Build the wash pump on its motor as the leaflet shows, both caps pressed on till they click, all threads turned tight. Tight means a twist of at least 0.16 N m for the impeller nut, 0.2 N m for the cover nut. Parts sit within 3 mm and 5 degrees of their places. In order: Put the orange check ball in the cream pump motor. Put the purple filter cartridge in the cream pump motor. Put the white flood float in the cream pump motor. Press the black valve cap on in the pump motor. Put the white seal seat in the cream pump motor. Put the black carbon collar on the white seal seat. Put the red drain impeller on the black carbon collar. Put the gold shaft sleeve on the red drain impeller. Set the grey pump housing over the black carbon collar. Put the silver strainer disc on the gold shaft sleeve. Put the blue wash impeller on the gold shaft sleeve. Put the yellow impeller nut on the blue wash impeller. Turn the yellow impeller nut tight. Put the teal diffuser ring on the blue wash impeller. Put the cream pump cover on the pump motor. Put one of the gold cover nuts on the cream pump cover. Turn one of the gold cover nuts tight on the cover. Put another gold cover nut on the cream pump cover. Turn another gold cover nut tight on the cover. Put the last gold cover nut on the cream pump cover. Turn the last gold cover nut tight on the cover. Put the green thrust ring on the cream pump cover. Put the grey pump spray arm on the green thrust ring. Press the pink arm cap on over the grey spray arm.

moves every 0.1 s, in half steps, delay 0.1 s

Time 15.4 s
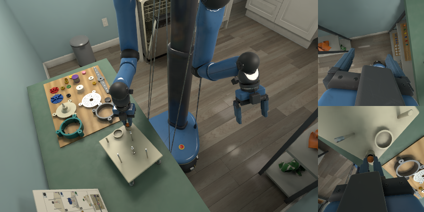C551 R452705391500600500400500508017e453662470 L585667368521588458403515481094e544666447

hold
hold
hold
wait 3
R494488508
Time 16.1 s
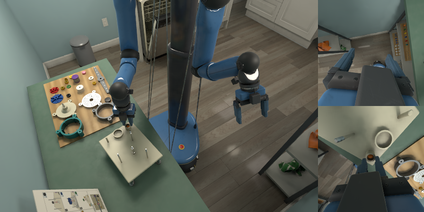C551 R452705391500600500400500508025e453662470 L585667368521588458403515481094e544666447

R483480518500500500503
R464488539
R444502558500500500505
R430508575
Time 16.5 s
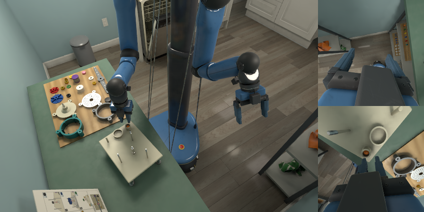C551 R444702399500600499400500508030e452664477 L585667368521588458403515481094e544666447

R418510585
R414510590502500501503
R414510590502500501505
R417510589
